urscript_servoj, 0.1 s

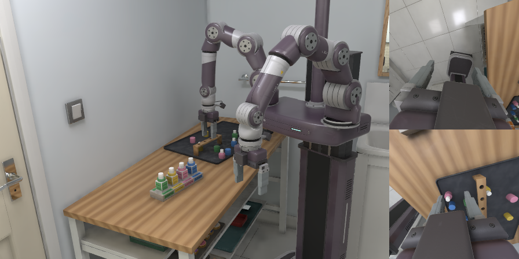R joints 65 23 35 117 4 5 -79, 178 -441 138, 1 -1 -100, 17 -98 1, 50. L joints -2 29 27 86 0 38 2, 482 172 212, 0 0 -100, 0 -100 0, 94. Torso joints 805. Base. Camera 1182 909 742, -53 -78 -32, -82 58 -5
servoj([1.1392, 0.4040, 0.6125, 2.0336, 0.0693, 0.0826, -1.3828]) # right
rq_move(121) # right
servoj([-0.0379, 0.5049, 0.4722, 1.5004, -0.0003, 0.6663, 0.0380]) # left
rq_move(0) # left
set_torso([0.805])
set_base([0.000, 0.000, 0.0000])

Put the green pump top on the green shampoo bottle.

servoj([1.3556, 0.4492, 0.5789, 2.0080, 0.0004, 0.0954, -1.6441]) # right
servoj([-0.0384, 0.5046, 0.4724, 1.5006, -0.0017, 0.6654, 0.0397]) # left
set_base([0.000, 0.000, -0.0001])
